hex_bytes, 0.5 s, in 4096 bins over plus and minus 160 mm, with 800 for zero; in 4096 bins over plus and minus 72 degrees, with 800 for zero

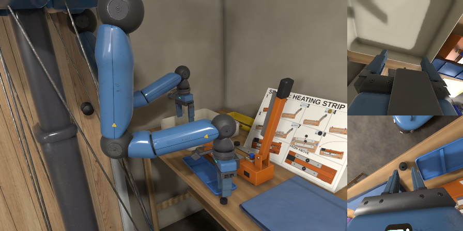R 126 513 678, 0 100 0, -13 0 99, 34. L 24 434 1170, 0 100 0, 53 0 -85, 94. Base. Camera 1347, -3 34 94, 100 8 0

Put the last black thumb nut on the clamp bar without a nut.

8207C18477F58027B2A46800800800800800800000800800800
